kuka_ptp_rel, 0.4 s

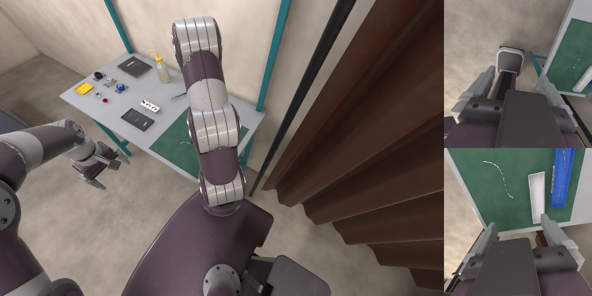R joints 44 25 20 110 0 26 -44, 311 -435 177, 0 0 -100, 0 -100 0, 94. L joints -36 32 3 97 0 49 36, 409 -62 270, 0 0 -100, 0 -100 0, 94. Torso joints 827. Camera -23 -59 835, 27 -43 -86, -85 -53 0

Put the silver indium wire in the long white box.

R: PTP_REL {A1 -6.95, A2 10.16, A3 1.55, A4 -7.90, A5 -0.90, A6 -3.93, A7 6.58}
R: GRIP(56.9)
L: PTP_REL {A1 -0.05, A2 -0.10, A3 0.02, A4 0.11, A5 -0.02, A6 -0.05, A7 0.05}
